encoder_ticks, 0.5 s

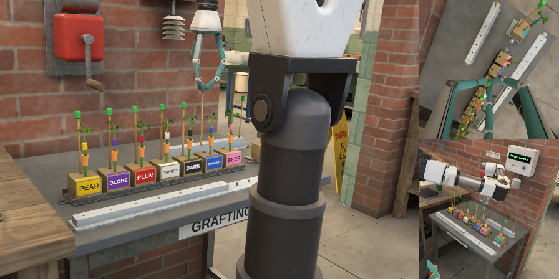R joints 74 40 -74 92 -102 95 42, 535 -141 245, 0 0 -100, -99 -12 0, 7, tips 0 -11 199, 8 5 199, -8 5 199. Torso joints 463. Camera -446 414 401, 83 -49 -27, -50 -86 5
2891,2508,1201,3091,882,3130,2529,7,0,-11,199,8,5,199,-8,5,199,463

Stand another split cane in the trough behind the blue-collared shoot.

2870,2523,1194,3120,872,3115,2544,0,0,-3,197,-2,-1,195,3,-2,194,463
